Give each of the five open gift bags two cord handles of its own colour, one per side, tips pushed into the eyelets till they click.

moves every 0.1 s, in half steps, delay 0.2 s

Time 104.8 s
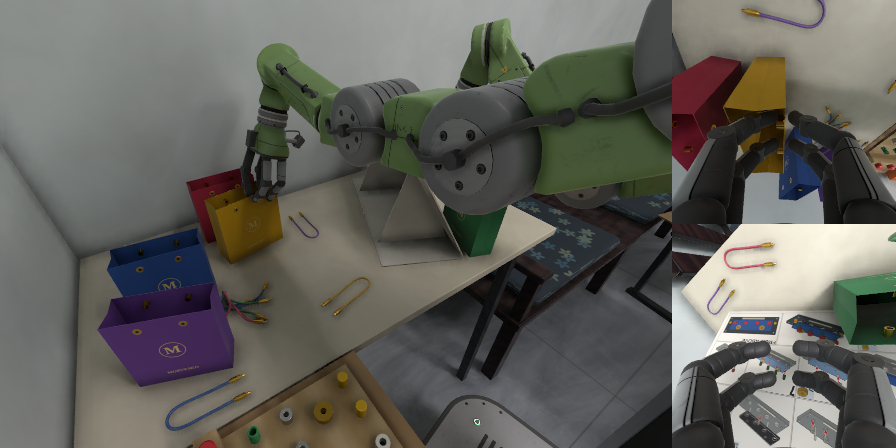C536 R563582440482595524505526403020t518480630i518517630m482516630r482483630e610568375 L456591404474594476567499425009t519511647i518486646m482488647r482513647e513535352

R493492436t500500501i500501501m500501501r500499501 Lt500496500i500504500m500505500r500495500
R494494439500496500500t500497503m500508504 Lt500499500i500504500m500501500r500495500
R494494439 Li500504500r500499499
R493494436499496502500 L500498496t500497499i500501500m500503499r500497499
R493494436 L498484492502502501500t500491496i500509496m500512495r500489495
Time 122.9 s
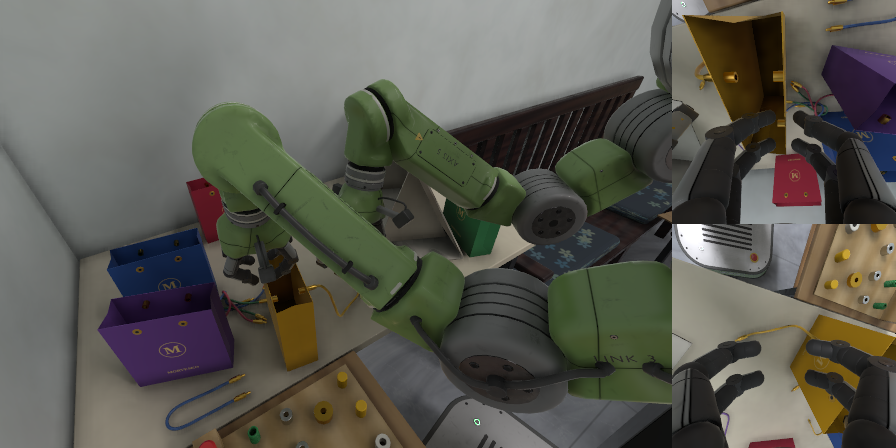C536 R504598353483597482433476430043t519470630i518530630m482530630r482470630e581573359 L468591346490594532405501467018t519517647i518483646m482483646r482517647e537565295

R510536521506586487500 L503500499
R510542514505586484500
R512550510503586481500
R512556510498586480500
R511556509496568483500
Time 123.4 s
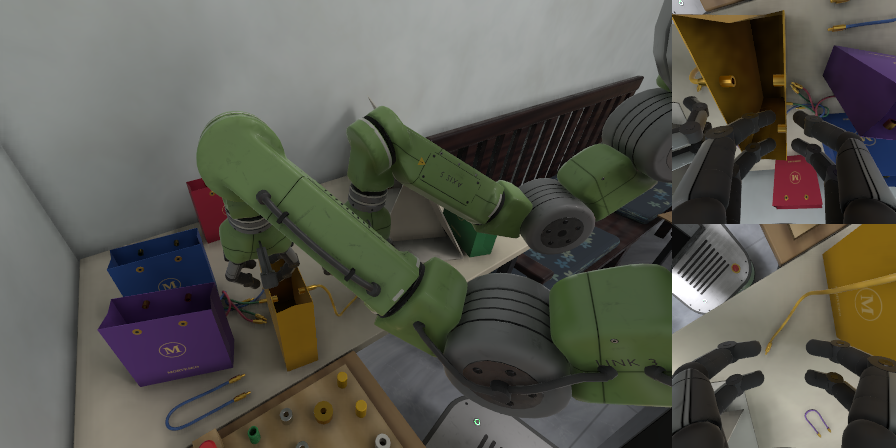C536 R506608359489599500401489500043t519470630i518530630m482530630r482470630e584576357 L469593346489594532406500467018t519517647i518483646m482483646r482517647e538567294

R508550505496544491500
R506534502498522496500
R504514500500508500500
hold
hold
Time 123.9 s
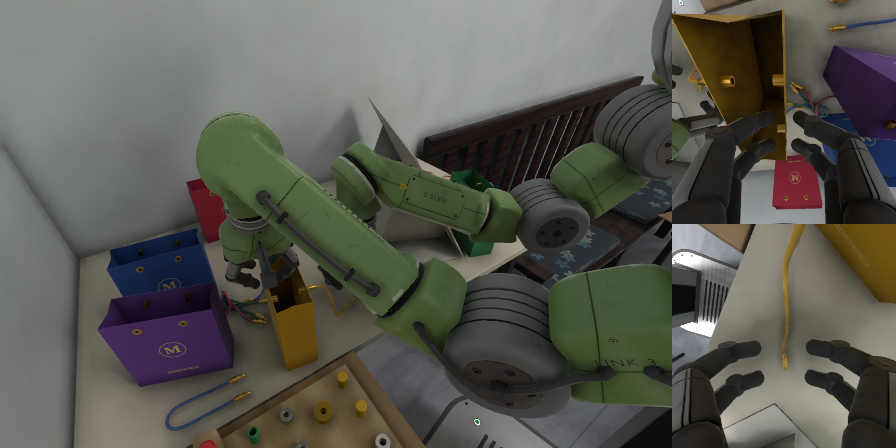C536 R508621361500600500410500544043t519470630i518530630m482530630r482470630e583576358 L469593346489594532406500467018t519517647i518483646m482483646r482517647e538567294

R503498499500500500500
hold
R502498501
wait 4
L503498502
hold
hold
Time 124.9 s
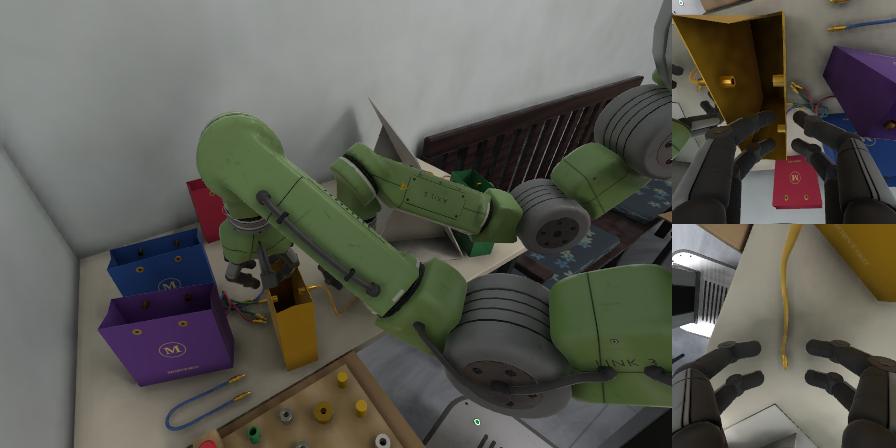C536 R508621361500600500410500544043t519470630i518530630m482530630r482470630e583576358 L469593346489594532406500467018t519517647i518483646m482483646r482517647e538567294

Rt500501500 Lt500498499r500498499
R503502499t500506500i500495500m500495500r500505500 Lt500494499i500504500m500505500r500494499
R501508498500498500500
R501516498i500495500m500495500r500505500 Lt500495500i500504500m500505500
R501520498t500502500i500495500m500495500r500505500 Lt500496500i500504500m500505500r500496500
R503522499i500495500m500495500r500505500 Lt500496500i500504500m500505500r500496500
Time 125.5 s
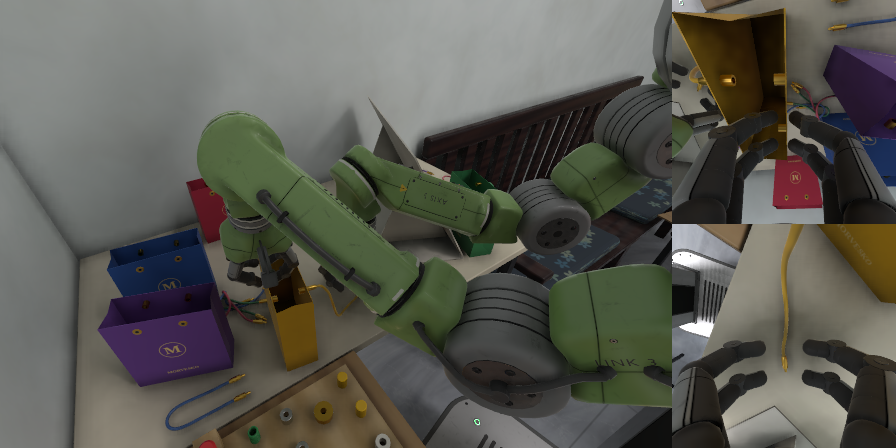C536 R508622361500600500410500543034t519475630i518526630m482526630r482474630e583576357 L469593346489594532406500467010t519512646i518486646m482487647r482512646e538567295

R503518499499498502500t500502500i500495500m500495500r500505500 Lt500496500i500504500m500505500r500496500
R503514499t500503500i500495500m500495500r500505500 Lt500496500i500505500m500505500r500496500
R503512499t500503500i500495500m500495500r500505500 Lt500496500i500505500m500505500r500496500
R503510499t500503500i500495500m500495500r500505500 Lt500499500i500501500m500502500r500499500
R503508499t500504500i500495500m500495500r500505500 Lt500494497i500509496m500510495r500491496
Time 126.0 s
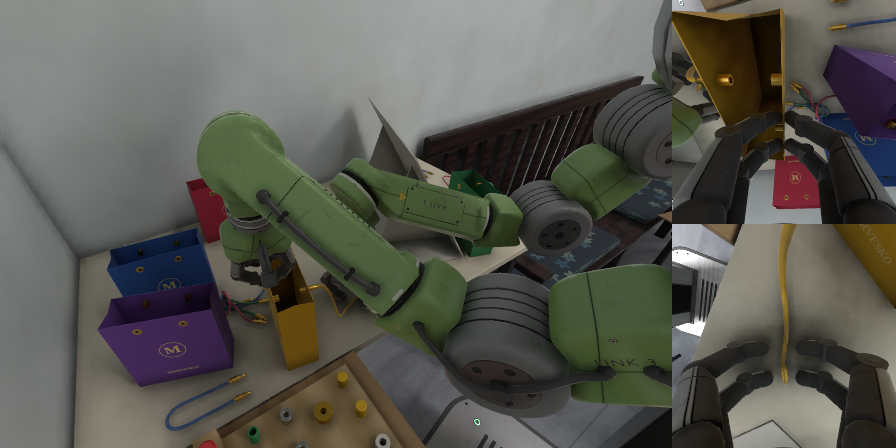C536 R508627360500600500410500543024t519479631i518519630m482519630r482481630e584577357 L469593346489594532406500467000t519507647i518491647m482492647r482508647e538567295

Rt500504500i500495500m500495500r500505500 L503502499t500488494i500517491m500518490r500482491
R503502499t500504500i500495500m500496500r500505500 Lt500485491i500522487m500523486r500477487
Rt500504500i500495500m500496500r500505500 Li500521488m500522488
Rt500504500i500495500m500496500r500504500 Lt500486492m500521488
Rt500504500i500495500m500496500r500504500 Lr500479488
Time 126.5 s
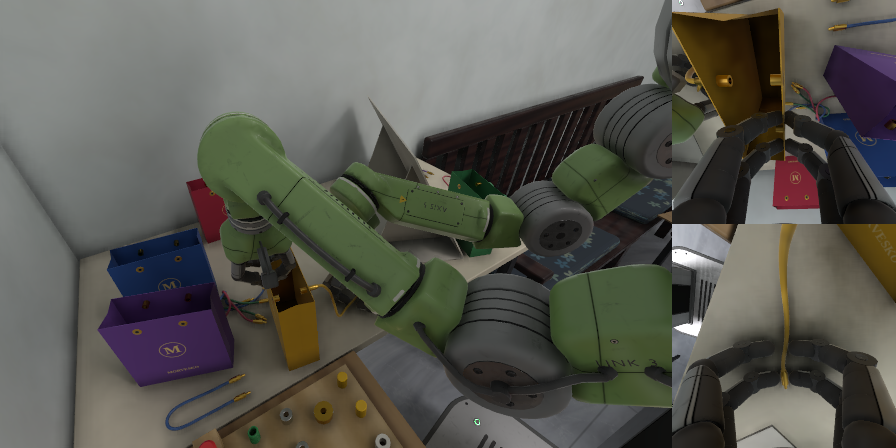C536 R508628360500600500410500543011t519484630i518511630m482512630r482488630e584577357 L469593346489594533406500467000t519505646i518493646m482494646r482507646e538567294

Rt500504500i500495500m500501500r500499500
Rt500504500i500495500
Rt500504500i500495500
Rt500505500i500495500
Rt500501499i500499499m500499500r500501500
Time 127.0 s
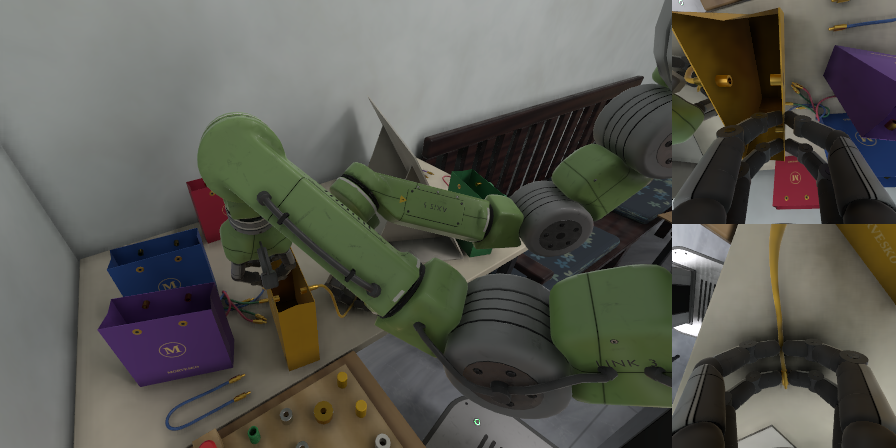C536 R508628360499600500410500543001t519489631i518506631m482511630r482489630e584577357 L469593346489594533406500467000t519505646i518493646m482494646r482507646e538567294

R504504500t500508495i500488492m500488494r500512494
Rt500515489i500478483m500478486r500521486
Rt500519486i500473477m500474480r500526480
R504498500i500474478r500526480
R503486499
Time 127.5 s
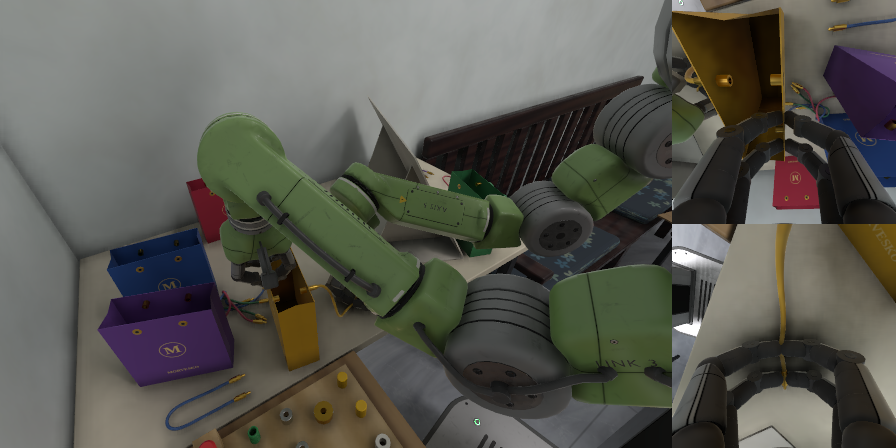C536 R508629360500600500410500543000t519492629i518504629m482509629r482491629e584577357 L469593346489594533406500467000t519505646i518493646m482494646r482506646e538567294

R500470500502494501500
R498456499502474501500
R498452496501450503500
R493456496501434506500
R493464496501426506500
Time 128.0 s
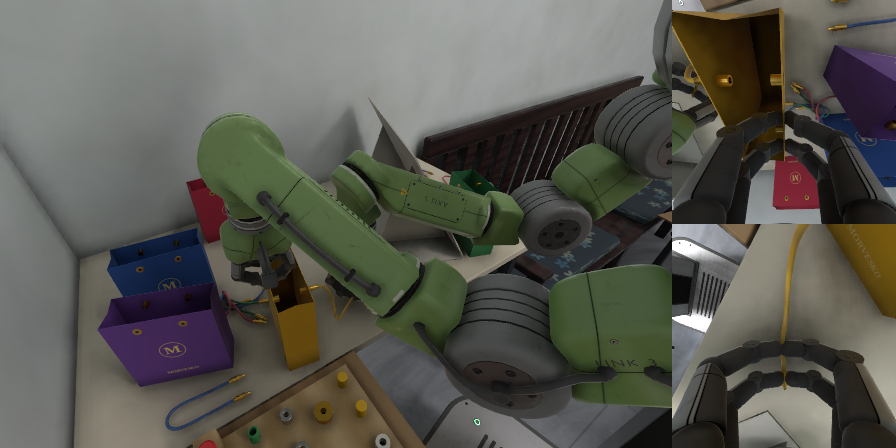C536 R507622360499600500405499530000t519493629i518503629m482509629r482492629e584577357 L469593346489594533406500467000t519505646i518493646m482494646r482506646e538567294

R493468496500422504500
R493468496500420504500
R490468496498420506500
R490470496497420505500
R493470496495422504500
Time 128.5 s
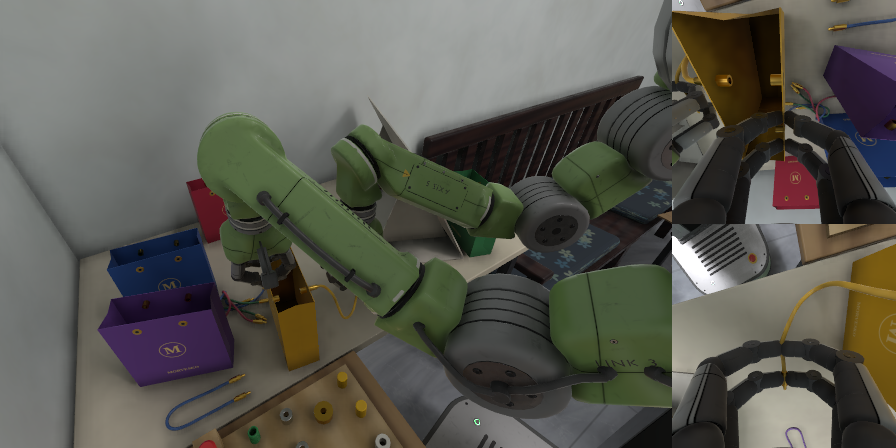C536 R505613359494600498408494462000t519493629i518503629m482509629r482492629e582575357 L469593346489594533406500467000t519505646i518493646m482494646r482506646e538567294

R493470496495422504500
R492468497495420504500m500474481
R492468497495420504500
R490470496494420501500
R489470495494422501500
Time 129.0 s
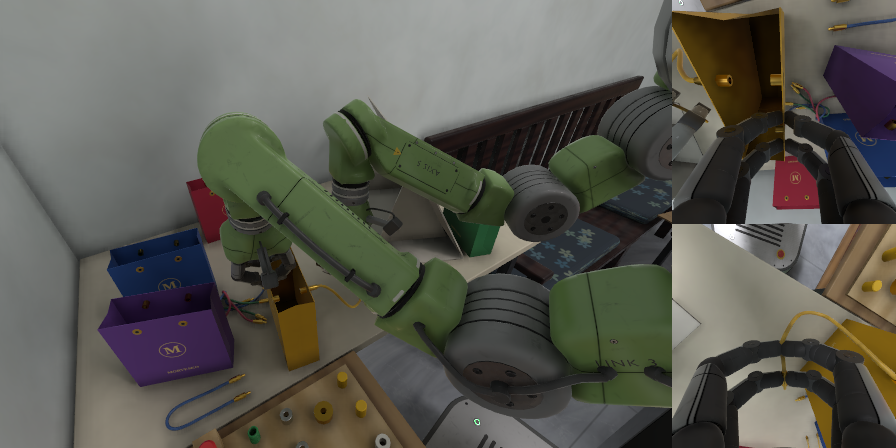C536 R502604358495599489457488410000t519493629i518503629m482508629r482492629e578571359 L469593346489594533406500467000t519505646i518493646m482494646r482506646e538567294

R483468494494422501500t500517487m500475480r500526479
R476470489494426501500
R473478487496446500500
R474488488498472499500
R484494495499490502500
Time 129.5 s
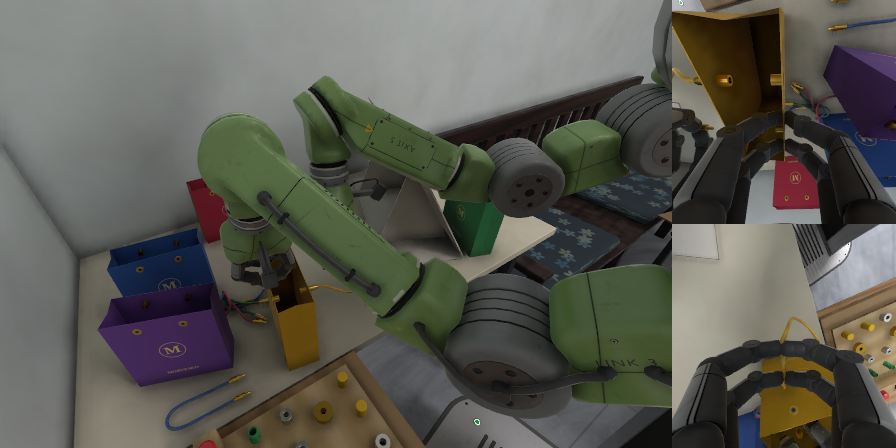C536 R497597355504599484525483405000t519493629i518503629m482508629r482492630e569560360 L469593346489594532406500467000t519505646i518493646m482494646r482506646e538567294

hold
hold
R504498500
hold
hold
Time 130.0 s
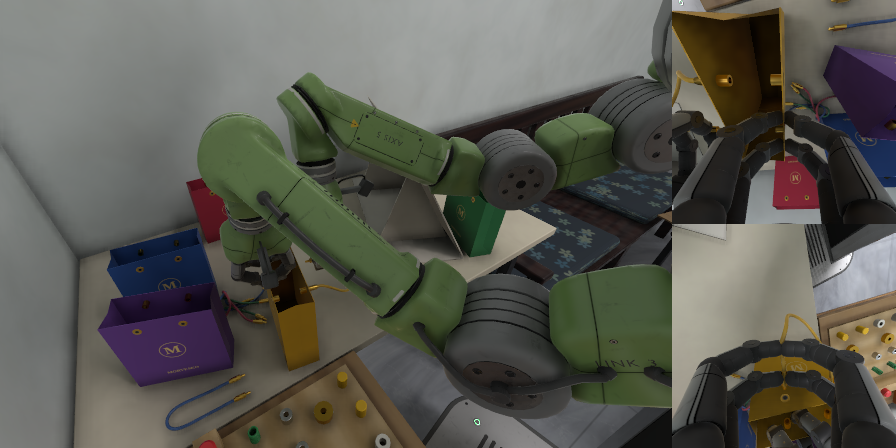C536 R494596354506598483532482407000t519493629i518503629m482508629r482492630e564556360 L469593346489594532406500467000t519505646i518493646m482494646r482506646e538567294

hold
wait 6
R497498498500498500500t499519485i500472475m500472477r500529476
R490500496500496500500t499521483i500470472m500470474r500531473
R487500494502496501500t500521483i500470471m500470473r500531472
R484500492502496501500
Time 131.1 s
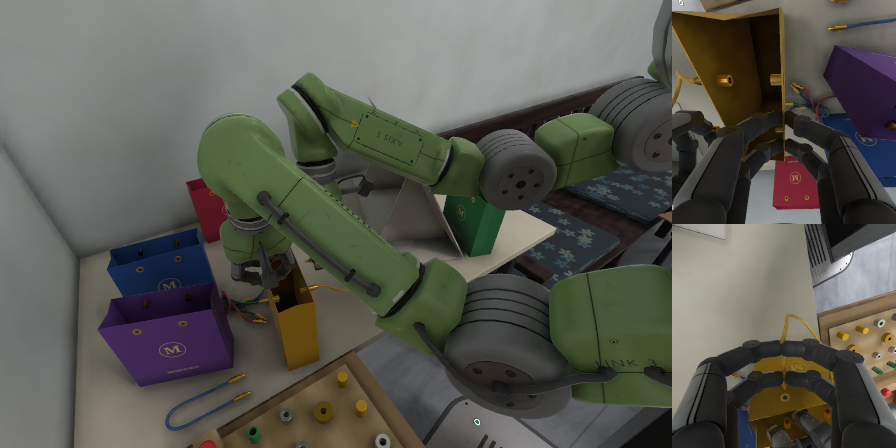C536 R493596354506598483532482407000t519493629i518503629m482508629r482492629e564556360 L469593346489594533406500467000t519505646i518493646m482494646r482506646e538567294

R484498492i500470472
R485498493
R485496493
R484496492
R484496492 Lt500486493i500519490m500520489r500478488
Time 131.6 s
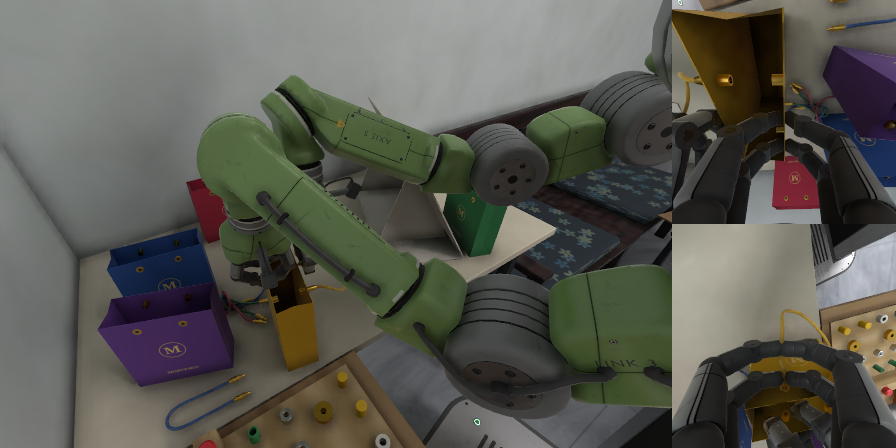C536 R489597353506599484535483408000t519494629i518503629m482508629r482492629e560553359 L468593346489594532406500467000t519506646i518493645m482495646r482507646e538567294

R487494494
L511500505t500484492i500516491m500517490r500476487
R495494497 Li500518490m500519489r500476488
hold
hold
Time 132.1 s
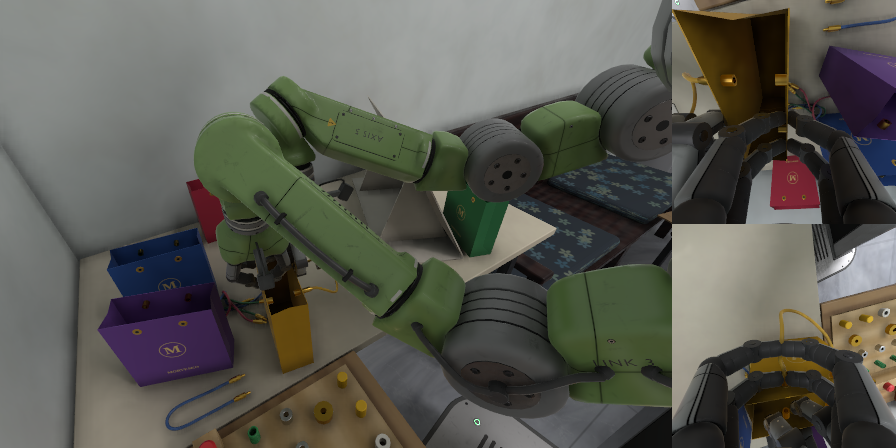C536 R486597352506599484535483408000t519494629i518503629m482509629r482492629e557552359 L467593345488594532406499467000t519508647i518496645m482497645r482509646e538567295

hold
R501494498t499519485i500471474m500471475r500530475
R506496502i500472475m500472476r500529476
R511496502t500518486i500473476m500472477r500528477
R512496503i500473477m500473478r500527478
Rt501517487m500473479
Ri500474478 Li500519489m500521487r500478488
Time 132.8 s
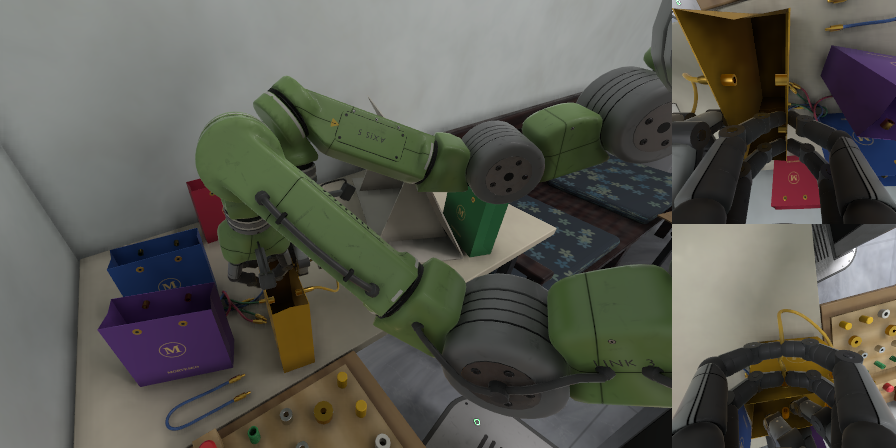C536 R487597352506599484535483408000t518494629i518503629m482508629r482492629e558553359 L468593346488594532406500467000t519508646i518495645m482496646r482509646e538567294

Rm500474479
Rr500527479
R504498500t499517487i500475479m500474480r500526479
Rt499508493i500485488m500484488r500517487
Rt500491500i500508499m500504498r500496498
Rt500480502i500525502m500519501r500481501
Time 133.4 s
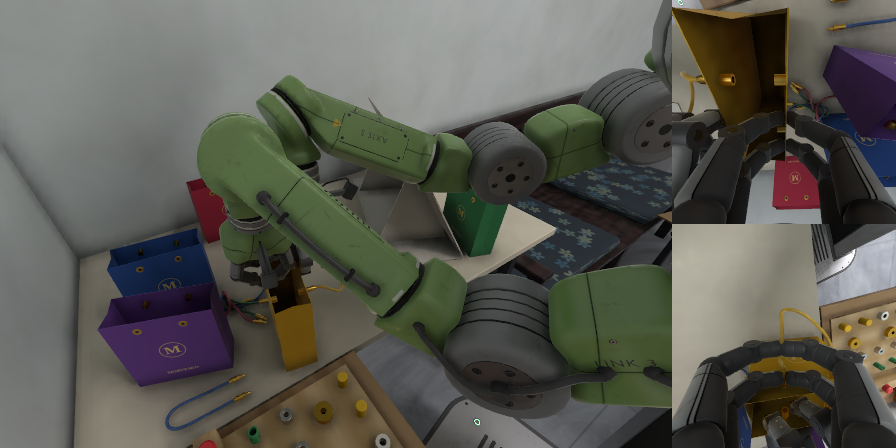C536 R488596352506599484535483408000t518493629i518503629m482508629r482492630e559553359 L469593346489594532406500467000t519507646i518495645m482496646r482508646e538567294

Rt500477503i500528502m500522501r500478501
hold
Rt500494501i500509500m500508501r500492500
Ri500502500r500498500 Li500520488r500479489
Rt500501500
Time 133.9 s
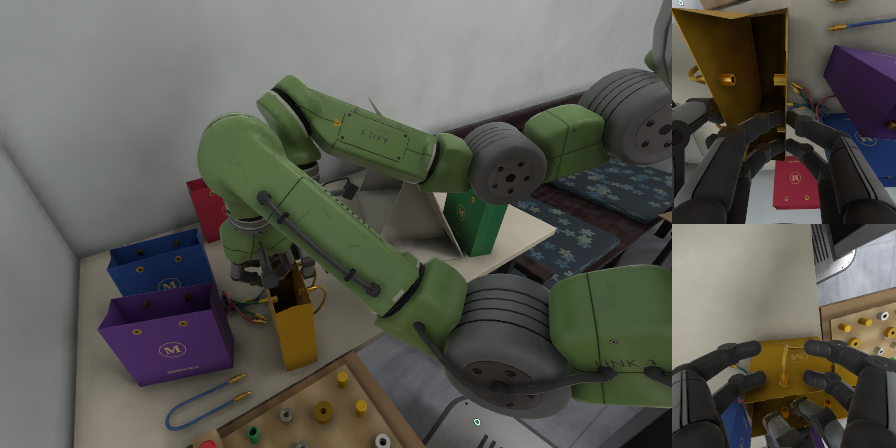C536 R488596352506599484535483408044t518469632i518529630m482529630r482471630e559553359 L469593346489594532405500467000t519507646i518495645m482495646r482508646e538567294

Rt500502498m500499500
Rt500501499
hold
hold
hold
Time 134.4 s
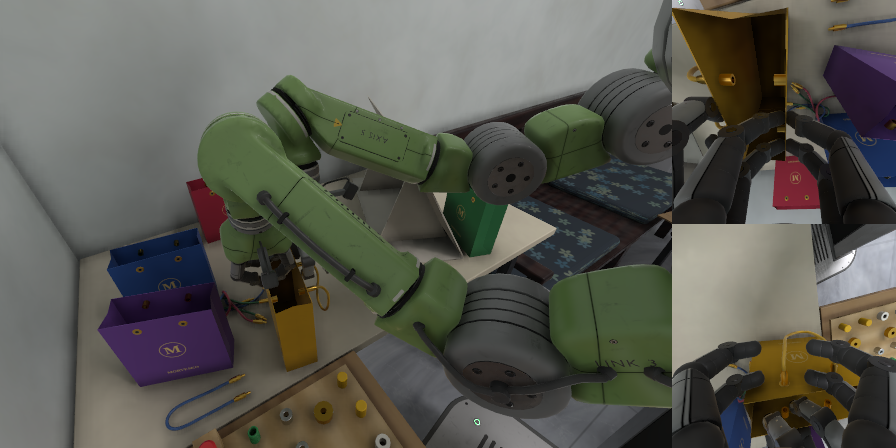C536 R488596352506599484535483408043t518470631i518530630m482530631r482470630e559553359 L469593346489594532405500467000t519507646i518495645m482495646r482508646e538567294

hold
hold
R503496502
R508480505
R522468509500494500500
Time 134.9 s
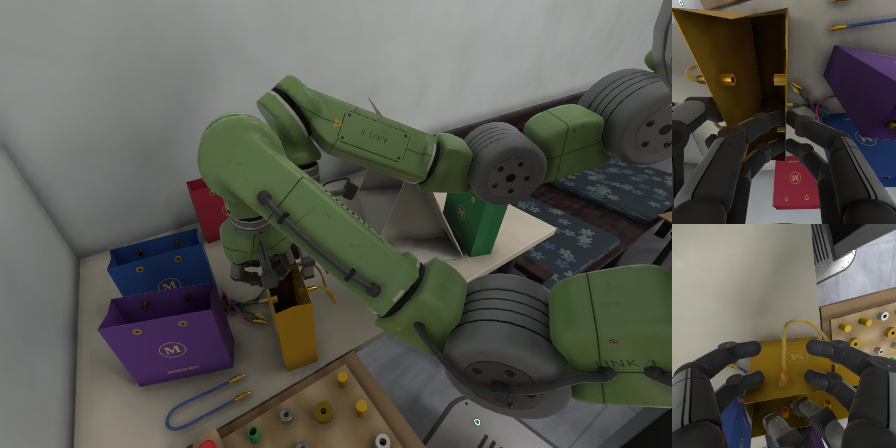C536 R488596352506599484535483408044t518470631i518530630m482529631r482470630e559553359 L469593346489594532405500467000t519507646i518495645m482495646r482508646e538567294

R553476510502472501500 Lt500485493i500521488r500480490
R583494508504450500500
R605514503506434502500 L503488502
R617528498505422503500 L504472509
R623534497505418503500 L508464543501500498500m500523487
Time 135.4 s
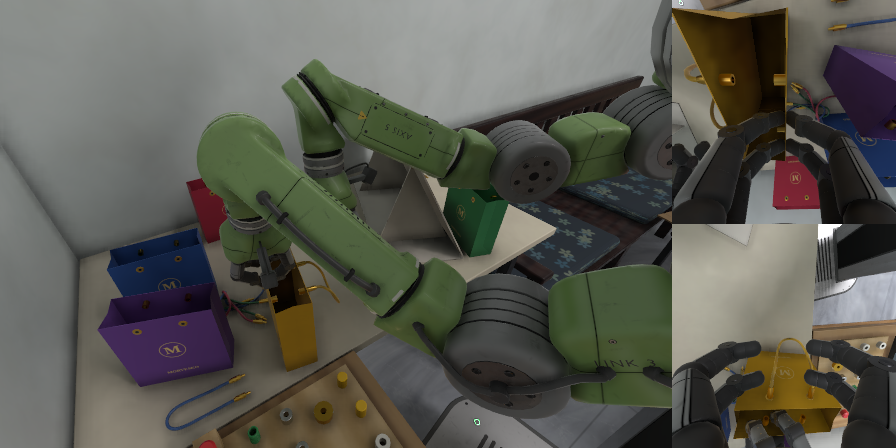C536 R500592355508599488557486419043t518470631i518530630m482529631r482470630e567552359 L469593346489594532405500467000t519507646i518495645m482495646r482508646e538567294

R621536499505416503500 L512468581502498497500
R620536498502416504500 L515476607502496497500
R621538499502416504500 L519486619502494497500
R621538499501416506500 L523492621504494498500
R621538499500416504500 L527494619504492498500
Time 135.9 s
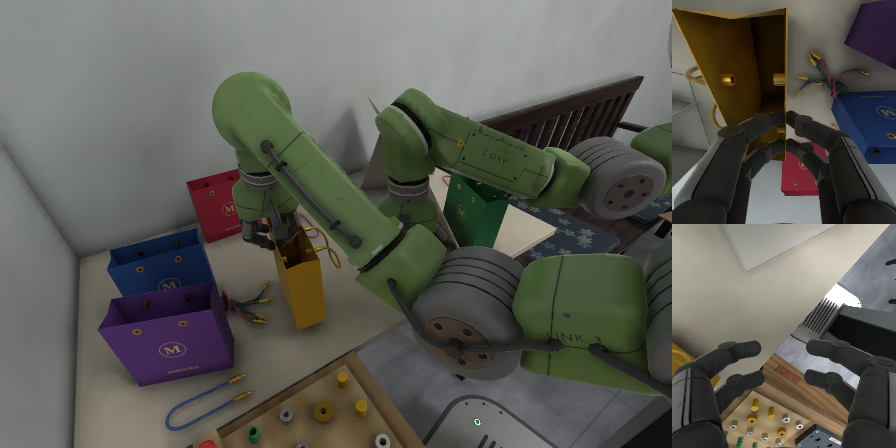C536 R532601354507600498598493479043t518470631i518530630m482529631r482470630e598558356 L471586364491594533406503465000t519507646i518495645m482496646r482508646e532564301

R623538497500416504500e642492504 L530498616503490499500
R623536497498418506500e641492506 L532502617502488501500e495494535
R603530499497430505500 L532504615502486501500
R581524499497446501500 L530504614502482501500
R546514498498470499500 L528502610501478503500
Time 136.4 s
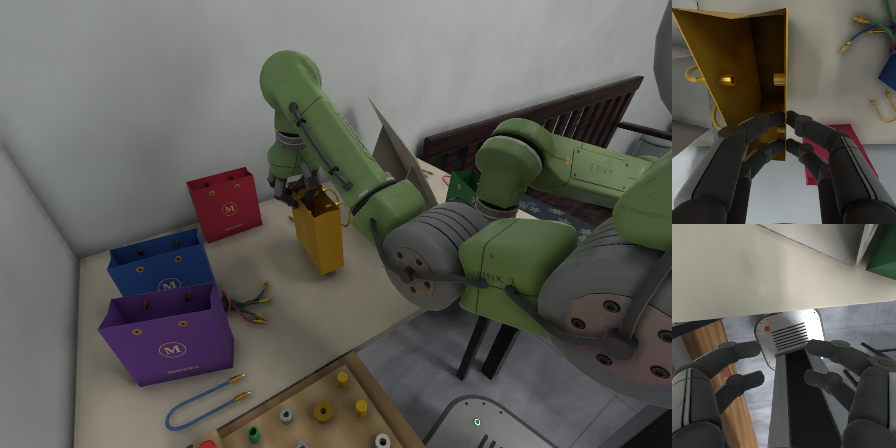C536 R563611354500600501585499553043t518470631i518530630m482529631r482470630e635560356 L478586396489594533410505457000t519507646i518495645m482496646r482508646e528561318

R517506499498490499500 L528504601500476504500
R501500498500498500500 L528508591500474504500
L526516578500474504500
L517520551500482504500
R502500497 L508522521501492503500
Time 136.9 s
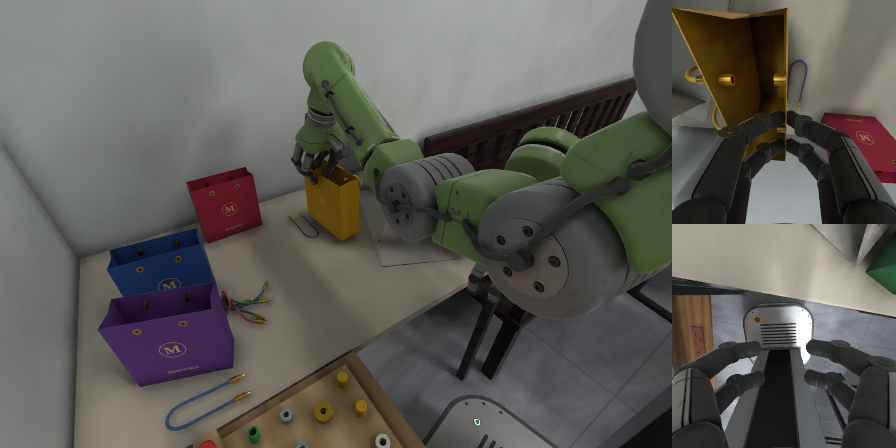C536 R571613354500600500573500568043t518470631i518530630m482529631r482470630e648559357 L486589423481594527421502439000t519507646i518495645m482496646r482508646e528554337

Re496526500 L502516501t500486493i500522487m500523486e502502501
hold
hold
L499498497501500498500
hold
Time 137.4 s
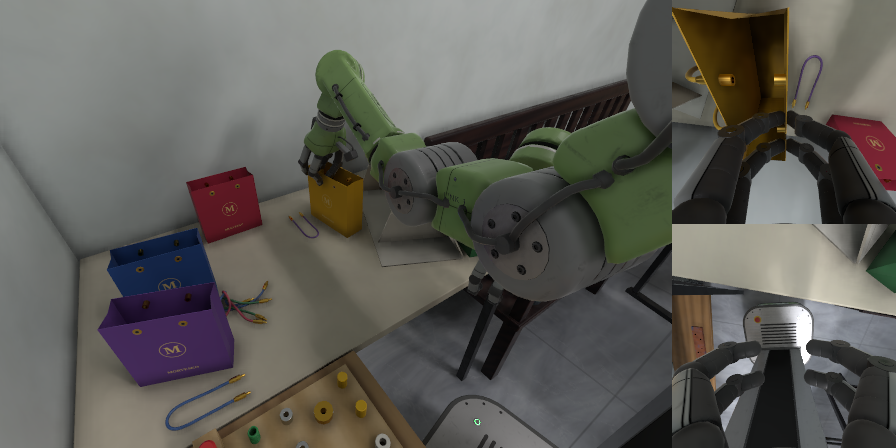C536 R571613354500600500573500568043t518470631i518530630m482529631r482470630e648562357 L487593428478594526424500435000t519507646i518495645m482496646r482508646e530552342

hold
hold
L499498497
R498500496 L498498496
hold
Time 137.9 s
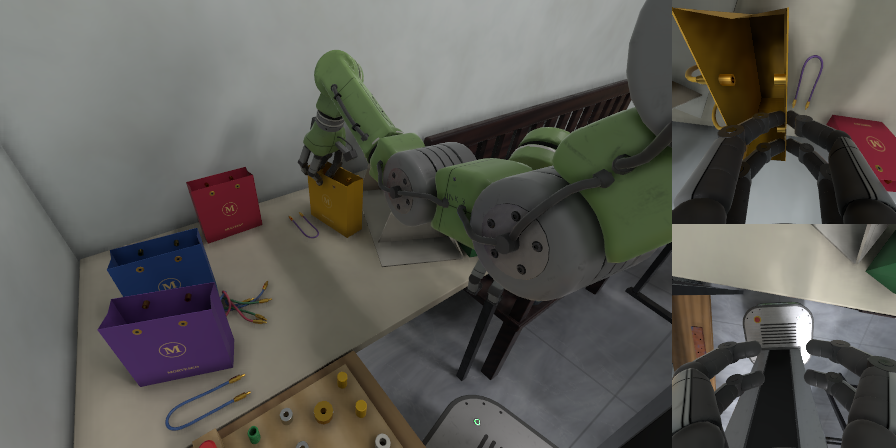C536 R571613354500600500573500568043t518470631i518530630m482529631r482470630e647562357 L487593428478594526424501435000t519507646i518495645m482496646r482508646e529552342

hold
hold
Lm500523485r500481491
hold
hold
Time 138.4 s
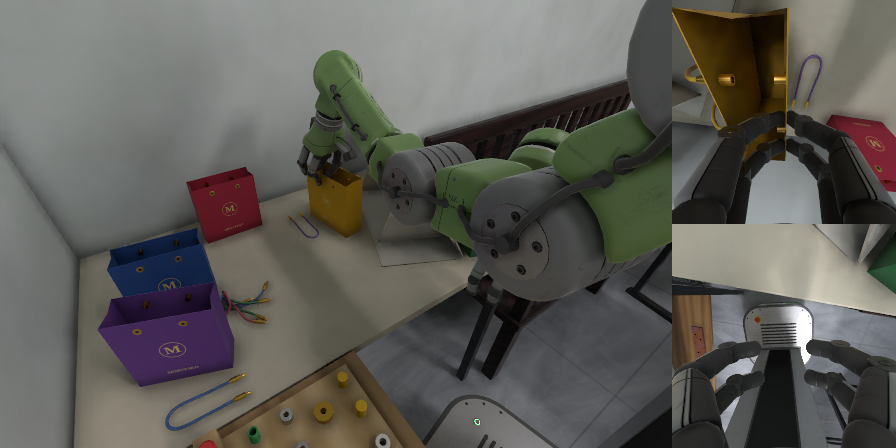C536 R571614354500600500573500568043t518470631i518530630m482529631r482470630e647562357 L487593428478594526424501435000t519507646i518495645m482496646r482508646e529552342

hold
hold
hold
hold
hold
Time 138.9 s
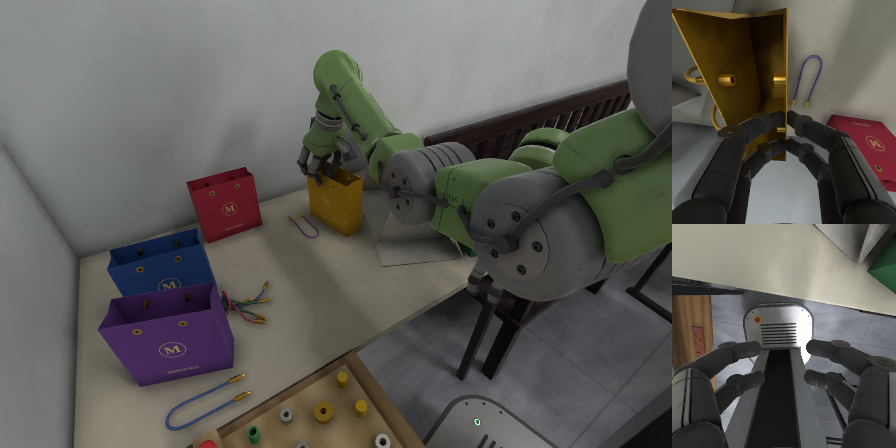C536 R571614354500600500573500568043t518470631i518530630m482529631r482470630e647562357 L487593428478594526424501435000t519507646i518495645m482496645r482508646e529552342

Ri500500501m500501501r500500501
Rt500495506i500506506m500506506r500494506
Rt500483513i500520515m500521515r500480515
Rt500468515i500530515m500530515r500470515
Rt500466509i500532509m500532509r500468509
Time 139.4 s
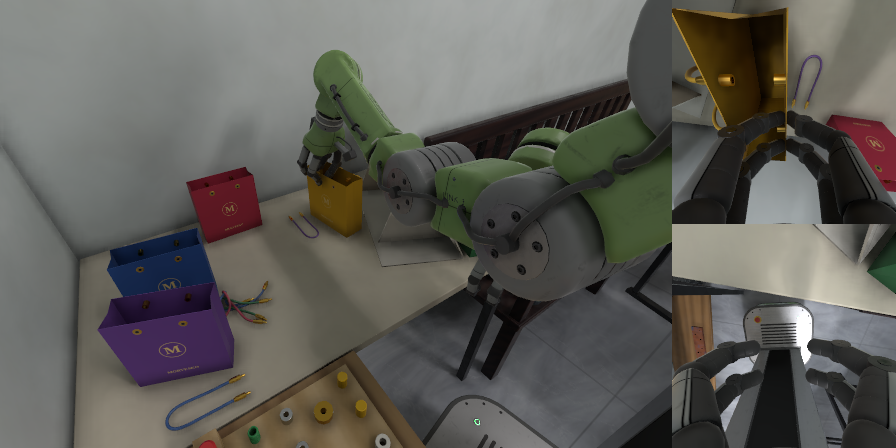C536 R571614354500600500573500568051t518467635i518534635m482534635r482466635e647562357 L487593428478594526424501435000t519507646i518495645m482496645r482508646e529552342

Rt500476503i500525502m500524502r500475502
Rt500487499
hold
Lm500522485r500481491
Rt500506500i500496500m500497500r500504500 Lt500491496i500516491m500516491r500487494
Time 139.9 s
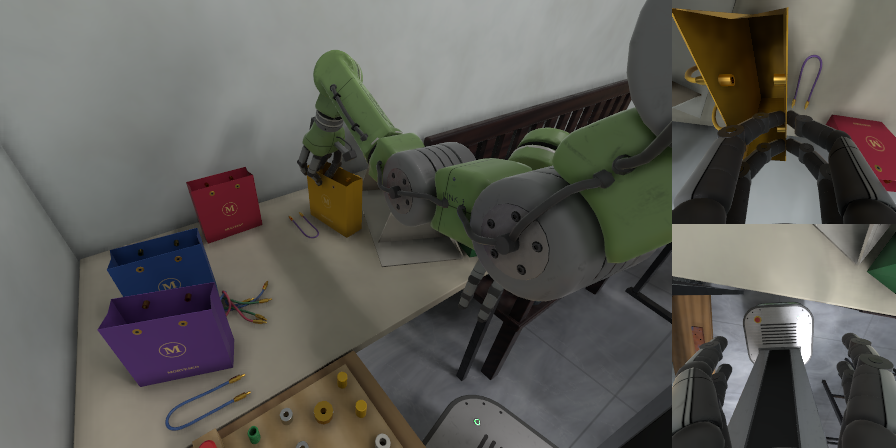C536 R571614354500600500573500568126t518427647i518574647m482573647r482426646e647562357 L487593428478594526424501435000t519507646i518495645m482496645r482508646e529552342

Rt500513500i500490500m500491500r500510500 Lt500498499i500504498m500504498r500497499
Rt500512500i500488500m500489500r500512500 Lt500502500i500499500m500499500r500501500
Rt500509500i500489500m500490500r500511500 Lt500502500i500498500m500498500r500502500
Rt500505500i500489500m500490500r500511500 Lt500502500i500498500m500498500r500502500
Rt500504500i500489500m500490500r500511500 Lt500502500i500498500m500498500r500502500
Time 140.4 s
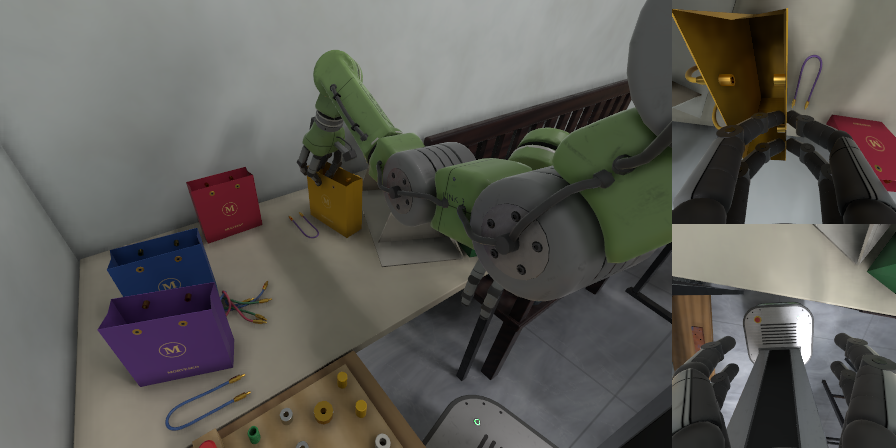C536 R571614354500600500573500568108t518439647i518563647m482563647r482437647e647562357 L487593428478594526424501435000t519509647i518493646m482494646r482510647e529552342

Rt500504500i500489500m500490500r500511500 Lt500505500i500494500m500494500r500505500
Rt500506500i500489500m500490500r500511500 Lt500511500i500488501m500488501r500510500
Rt500507500i500489500m500490500r500512500 Lt500511500i500488501m500487501r500511500
Rt500508500i500489500m500489500r500512500 Lt500508500i500491501m500490501
Rt500508500i500488500m500489500r500512500 Lm500494500
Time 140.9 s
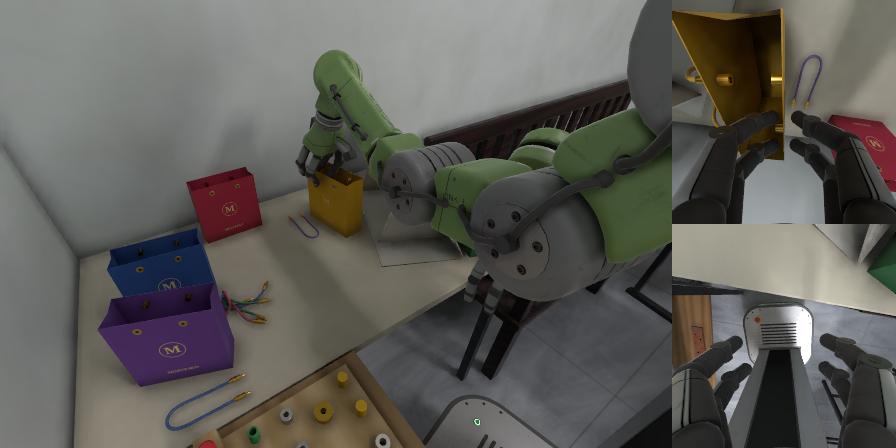C536 R571614354500600500573500568083t518447647i518547647m482548647r482454647e647562357 L487593428478594526424501435017t519518647i518484646m482485646r482517647e529552342

Rt500508500i500488500m500489500r500512500
Rt500508500i500488500m500488500r500512500 Li500499500
Rt500509500i500488500m500488500r500511500
Rt500512500i500494500m500493500r500506500
Rt500512500i500496500m500494500r500504500
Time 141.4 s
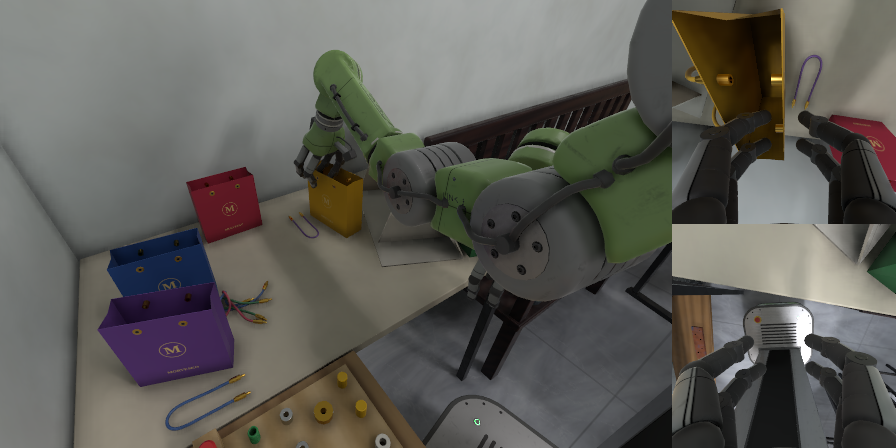C536 R571614354500600500573500568053t518460647i518529647m482532647r482472647e647562357 L487593428478594526424501435029t519523647i518478647m482477647r482523647e529552342

Rt500509500m500498500r500501500
Rt500508497i500485495m500483495r500515495
Rt500503500i500499500m500498500r500501500
Rt500507499i500492498m500491498r500508498
Rt500501501i500506502m500506502r500493502
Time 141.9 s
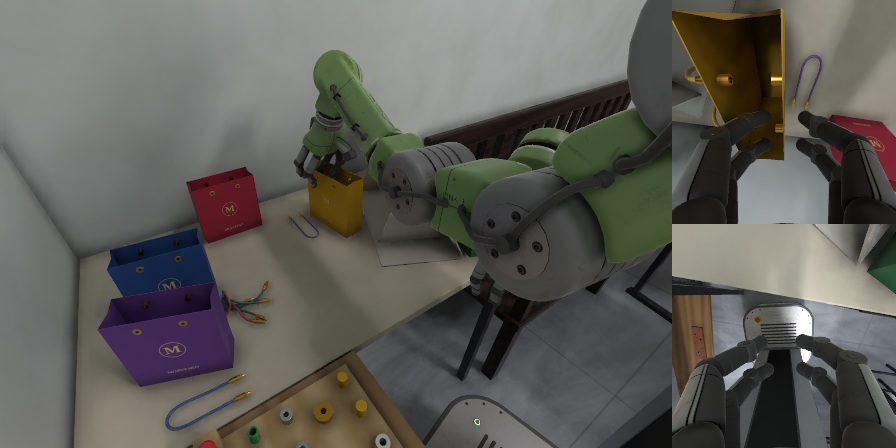C536 R571614354500600500573500568025t518476645i518517645m482518645r482483645e647562357 L487593428478594526424501435029t519523647i518477647m482477646r482523647e529552342

Ri500505501
hold
hold
Rm500501500 L501496498
L501478498
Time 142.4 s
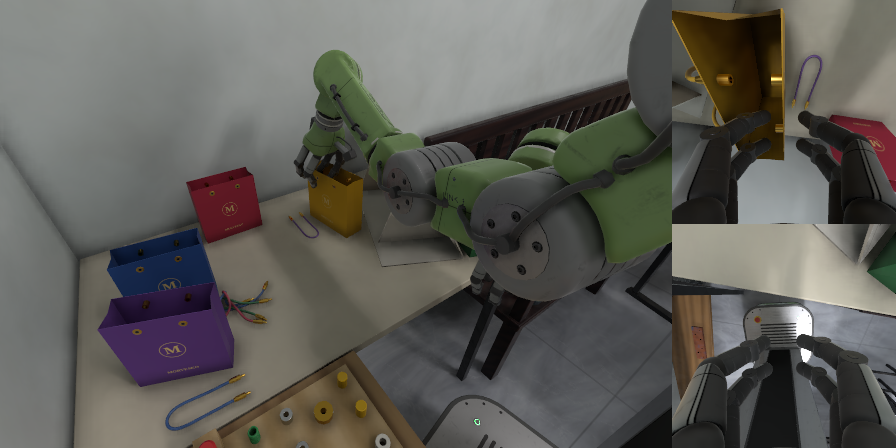C536 R571614354500600500573500568028t518478646i518522646m482522647r482478647e647562357 L487593428478594526424501435029t519523647i518477647m482477646r482523647e529552342

L500458496
L496444483498506499500
L492446464497514498500
L483478433492530495500
R495496497e498498499 L474512403488544493500e480524449
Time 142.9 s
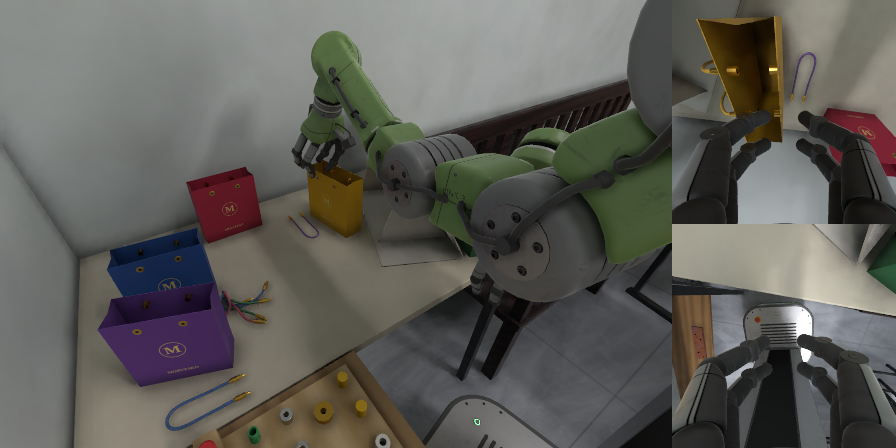C536 R571614354500600500573500568029t518478646i518523647m482523647r482477647e647562357 L486584426479594526422501437029t519523647i518477647m482477646r482523647e529550342

R478480498499498497500e470504495 L470530391485548493500
R453466499498498496500e438506494 L471534389483550494500e491512466
R424466492497498498500 L472534390483550494500
R403470486497500498500 L472536390483550497500
R390474490498502499500 L472536390482550498500
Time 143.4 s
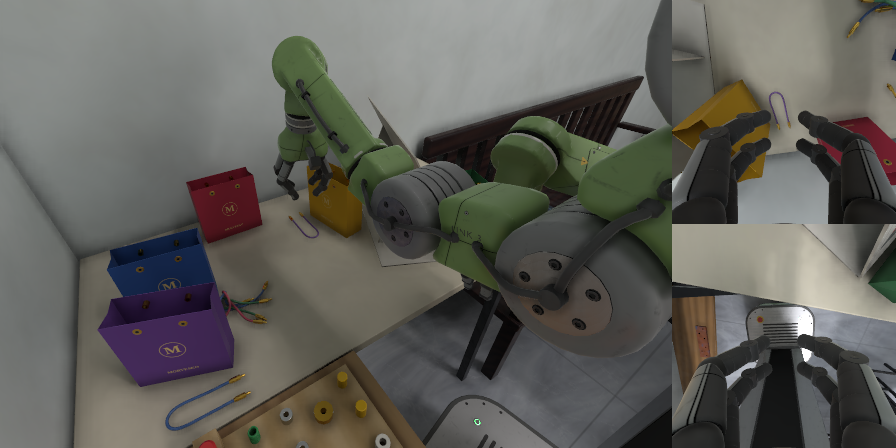C536 R564609354501600499573500569029t518478646i518523647m482523647r482477647e641563356 L480588400494598520404500473029t519523647i518477647m482477646r482523647e525553330

R388478498502504501500 L472534390481550500500
R388480505502504504500 L474534389483550501500
R393480508502504504500 L476532395483548501500
R411482510502504504500 L482526413485540502500
R435486509502504504500 L487520435488530504500
